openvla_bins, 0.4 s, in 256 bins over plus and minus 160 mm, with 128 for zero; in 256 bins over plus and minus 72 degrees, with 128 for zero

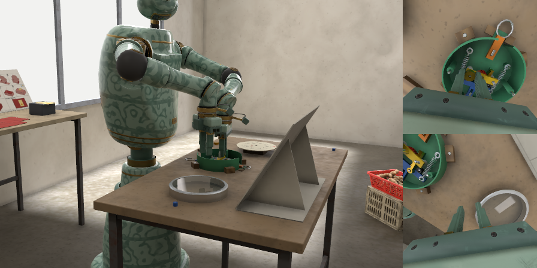R 16 57 1445, -3 98 20, 56 18 -81, 27. L 84 75 1666, -3 98 20, -26 19 -95, 24. Base. Camera 458, 2 -98 -21

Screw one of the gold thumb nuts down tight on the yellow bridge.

128 128 128 128 128 128 63 128 128 128 126 216 146 36 128 128 128
